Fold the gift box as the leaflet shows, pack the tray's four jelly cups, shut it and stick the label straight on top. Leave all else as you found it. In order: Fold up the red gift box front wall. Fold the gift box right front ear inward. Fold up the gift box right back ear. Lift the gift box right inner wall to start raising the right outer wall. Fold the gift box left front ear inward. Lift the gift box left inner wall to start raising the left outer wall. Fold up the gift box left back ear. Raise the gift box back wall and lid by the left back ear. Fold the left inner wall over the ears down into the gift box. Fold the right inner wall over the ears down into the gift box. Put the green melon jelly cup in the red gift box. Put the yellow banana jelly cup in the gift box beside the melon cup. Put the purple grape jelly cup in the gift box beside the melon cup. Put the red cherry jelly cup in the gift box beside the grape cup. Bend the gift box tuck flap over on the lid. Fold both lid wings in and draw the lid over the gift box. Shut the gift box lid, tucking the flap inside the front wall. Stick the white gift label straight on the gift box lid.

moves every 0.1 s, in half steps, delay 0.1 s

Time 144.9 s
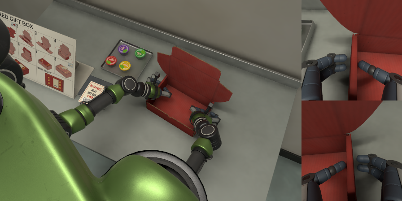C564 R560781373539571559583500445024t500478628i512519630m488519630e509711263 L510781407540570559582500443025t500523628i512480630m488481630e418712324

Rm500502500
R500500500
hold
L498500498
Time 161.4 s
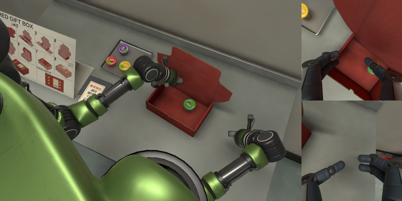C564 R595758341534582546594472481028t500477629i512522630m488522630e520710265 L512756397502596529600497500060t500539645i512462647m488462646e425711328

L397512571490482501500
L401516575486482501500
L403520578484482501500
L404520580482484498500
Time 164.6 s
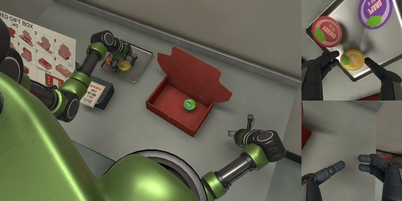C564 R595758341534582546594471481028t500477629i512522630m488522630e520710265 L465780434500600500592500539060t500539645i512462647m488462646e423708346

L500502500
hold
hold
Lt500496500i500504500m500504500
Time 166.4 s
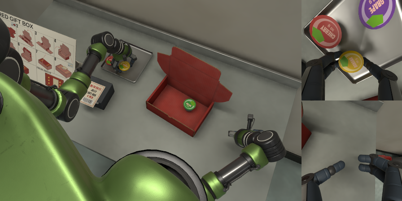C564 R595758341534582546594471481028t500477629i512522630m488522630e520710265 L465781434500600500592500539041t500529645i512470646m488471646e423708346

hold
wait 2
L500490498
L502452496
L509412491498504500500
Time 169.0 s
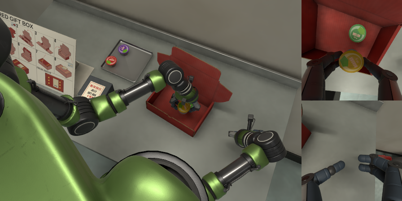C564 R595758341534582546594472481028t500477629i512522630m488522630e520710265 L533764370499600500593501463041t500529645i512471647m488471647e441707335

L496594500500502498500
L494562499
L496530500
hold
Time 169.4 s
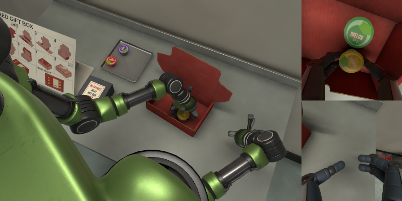C564 R595758341534582546594471481028t500477629i512522630m488522630e520710265 L534780370499600500592500462041t500529645i512471647m488471647e443706336

hold
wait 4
L498498502
hold
hold
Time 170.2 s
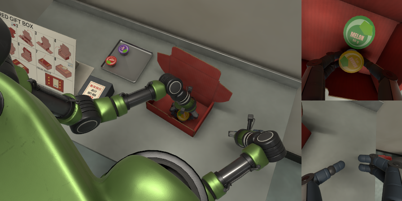C564 R595758341534582546594472481028t500477629i512522630m488522630e520710265 L534781370500600500592500462041t500529645i512471647m488471647e443706336

hold
Lt500494499i500505499m500505499
Lt500498500i500502500m500502500
Lt500501500i500499500m500499500
Lt500502500i500498500m500498500
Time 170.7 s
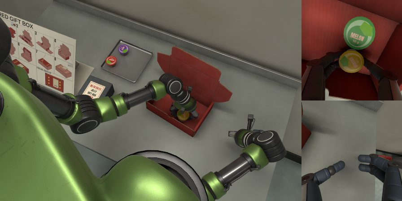C564 R595758341534582546594472481028t500477629i512522630m488522630e520710265 L534781370500600500592500462042t500530645i512470647m488471647e443706336

Lt500503500i500497500m500497500
Lt500504500i500496500m500496500
Lt500507500i500493500m500492500
hold
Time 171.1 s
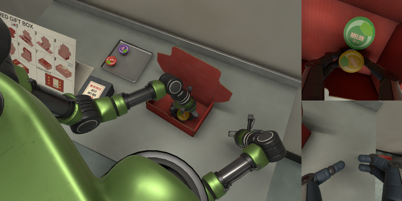C564 R595758341534582546594472481028t500477629i512522630m488522630e520710265 L534781370500600500592500462050t500534645i512467647m488467647e443706336

hold
hold
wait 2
L496492498
L496454498
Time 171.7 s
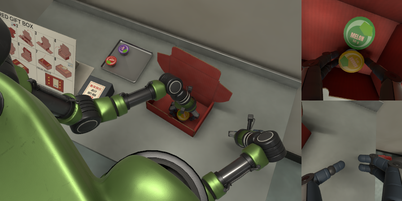C564 R595758341534582546594472481028t500477629i512522630m488522630e520710265 L534781370500600500592500462060t500539645i512462647m488462647e443706336

L496414500
L487390509502498498500
L472394522502496498500
L448420546507492495500
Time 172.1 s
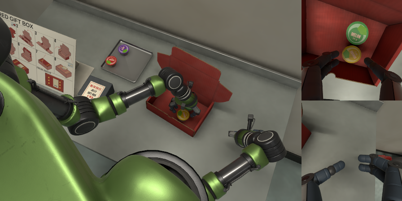C564 R595758341534582546594472481028t500477629i512522630m488522630e520710265 L533769371500600500593500462060t500539645i512462647m488462647e441707335

L428450566509488493500
L413472579513486493500
L408478582513486493500
L408480582514484495500
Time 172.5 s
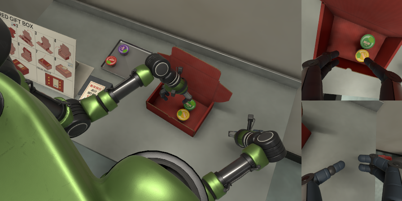C564 R595758341534582546594472481028t500477629i512522630m488522630e520710265 L522758381504600505595498468060t500539645i512462647m488462647e433709333

L408482582514484497500
L410484582514482499500
L410486584514482501500
L414490587514482503500
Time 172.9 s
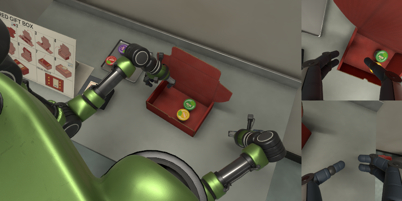C564 R595758341534582546594472481028t500477629i512522630m488522630e520710265 L506754396506599514597497477060t500539645i512462647m488462647e425711331

L416496589512482505500
L420504591512482505500
L423508594512482505500
L427514596512482505500
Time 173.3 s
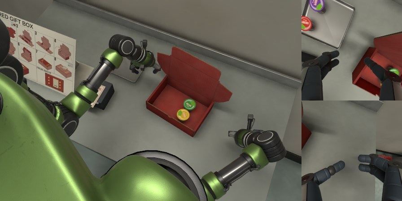C564 R595758341534582546594471481028t500477629i512522630m488522630e520710265 L490753413502598522599500489060t500539645i512462647m488462647e423711332

L429518598510482503500
L433524600510482503500
L435526601510484501500
L439528601510484499500
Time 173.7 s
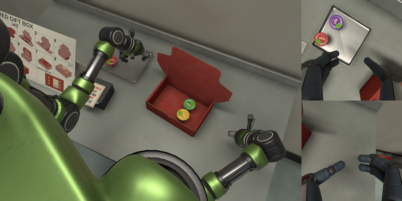C564 R595758341534582546594471481028t500477629i512522630m488522630e520710265 L477757431498596527600502500060t500539645i512462647m488462647e424710338

L439528603508486499500
L441530603508486497500
L445530595506486497500
L462520565
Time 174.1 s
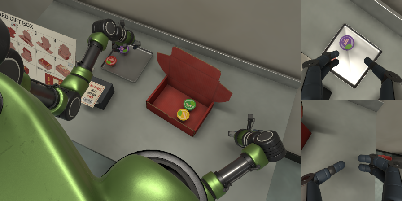C564 R595758341534582546594471481028t500477629i512522630m488522630e520710265 L466762451496595532600501509060t500539645i512462647m488462647e425707349

hold
hold
L500498496502500500500
L500498496
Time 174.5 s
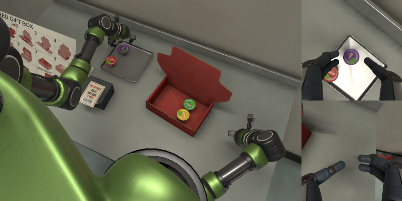C564 R594758342534582546594471481028t500477629i512522630m488522630e519710265 L462765459495594533599500513060t500539645i512462647m488462647e425705355

hold
hold
hold
hold
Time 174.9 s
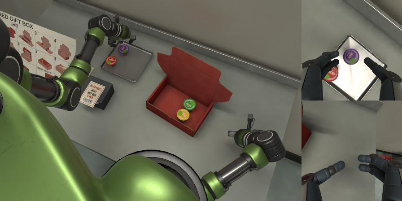C564 R595758341534582546594471481028t500477629i512522630m488522630e519710265 L462765459495594534599500513060t500539645i512462647m488462647e425705354

L500498498
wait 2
L500470498
L500440498
L500420498
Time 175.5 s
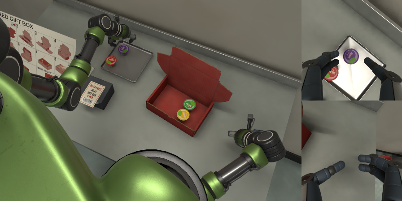C564 R595758341534582546594471481028t500477629i512522630m488522630e519710265 L462763459495594534599500513060t500539645i512462647m488462647e425705354

L498422498
L498446498
L498472498
hold
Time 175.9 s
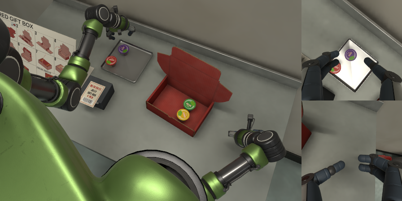C564 R595758341534582546594471481028t500477629i512522630m488522630e519710265 L462751459495594534599500513060t500539645i512462647m488462647e425705354

hold
hold
L500470498
L500440498
L500418500
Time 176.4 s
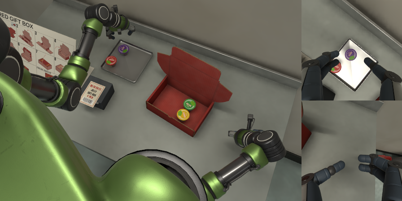C564 R595758341534582546594471481028t500477629i512522630m488522630e520710265 L462749459495594533599500513060t500539645i512462647m488462647e425705354

L498422498
L498446498
L498474498
hold
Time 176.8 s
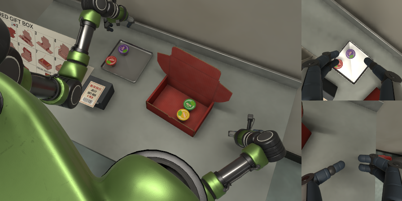C564 R595758341534582546594471481028t500477629i512522630m488522630e519710265 L462736459495594534599500513060t500539645i512462647m488462647e425704356

hold
hold
L498540498500496500500
L498580498500492500500
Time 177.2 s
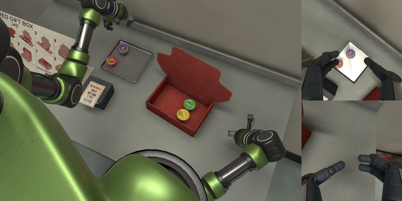C564 R595758341534582546594471481028t500477629i512522630m488522630e519710265 L462735459495594534599500514060t500539645i512462647m488462647e425704357

L498610496500488500500
L498614498502488500500
L496616498502488500500
L496616498502488498500
